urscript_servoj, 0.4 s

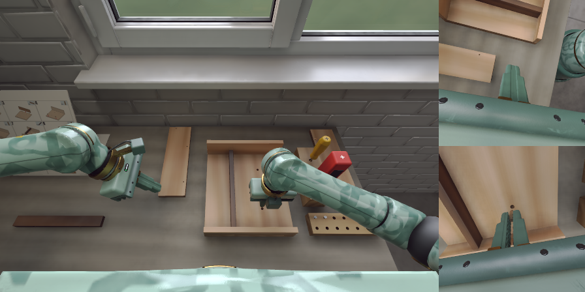R joints 30 32 -61 113 78 -118 -77, 327 -136 70, 0 0 -100, 0 -100 0, 6. L joints 68 65 -93 128 94 -57 -15, 327 163 183, 1 -50 -86, -100 -1 0, 0. Torso joints 397. Base. Head 0 55. Camera 119 0 663, 57 0 -82, 0 -100 0
servoj([0.5248, 0.5592, -1.0649, 1.9642, 1.3574, -2.0624, -1.3387]) # right
rq_move(241) # right
servoj([1.1848, 1.1270, -1.6209, 2.2262, 1.6466, -0.9979, -0.2618]) # left
rq_move(255) # left
set_torso([0.397])
set_base([0.000, 0.000, 0.0000])
set_head([0.0000, 0.9600])

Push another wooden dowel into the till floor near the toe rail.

servoj([0.4965, 0.5513, -1.0715, 1.9171, 1.2820, -1.9896, -1.4050]) # right
rq_move(255) # right
set_head([-0.0017, 0.9604])
